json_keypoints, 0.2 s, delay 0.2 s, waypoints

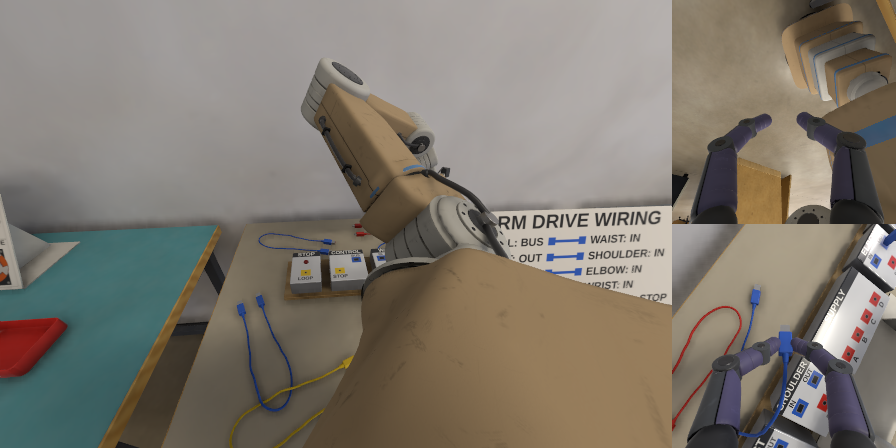R 8 -705 937, -39 -32 -87, -84 51 19, 9, tips 0 -11 145, 0 14 146. L 213 262 1084, -22 3 -97, -30 -95 4, 28, tips 0 23 146, 0 -22 147. Base. Head -65 38. Camera 60 -79 1346, 33 -71 -62, -91 -42 0
{"right": {"points": [54.3, -666.9, 1041.0, 19.8, -712.4, 934.5, -4.2, -697.8, 939.8], "thumb": [0.0, -11.2, 144.6], "index": [0.0, 14.0, 145.8]}, "left": {"points": [239.7, 257.7, 1200.8, 206.0, 238.6, 1084.7, 220.4, 284.4, 1082.9], "thumb": [0.0, 22.7, 146.1], "index": [0.0, -21.9, 146.6]}, "base": [0.0, 0.0, 0.000], "head": [-1.133, 0.663]}

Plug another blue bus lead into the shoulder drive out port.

{"right": {"points": [29.5, -670.0, 1070.8, 8.7, -662.3, 952.5, -10.6, -661.1, 957.7], "thumb": [0.0, 18.5, 125.0], "index": [0.0, -31.5, 111.5]}, "left": {"points": [239.7, 258.0, 1201.1, 206.0, 237.9, 1085.0, 220.7, 284.5, 1083.0], "thumb": [0.0, 23.5, 146.4], "index": [0.0, -22.3, 146.9]}}
